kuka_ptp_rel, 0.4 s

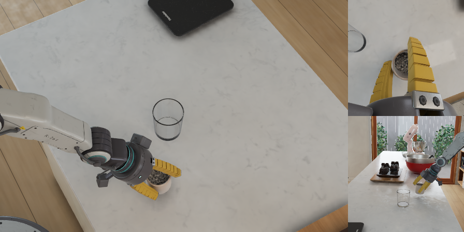R joints 23 32 111 3 -24, 552 -207 979, 53 -22 -82, -5 -97 23, 64. Torso joints 502. Camera 267 -681 2196, 28 43 -86, 86 -51 2

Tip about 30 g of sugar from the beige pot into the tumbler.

PTP_REL {A1 -1.76, A2 -2.89, A3 -2.93, A4 5.42, A5 16.44}
GRIP(54.3)
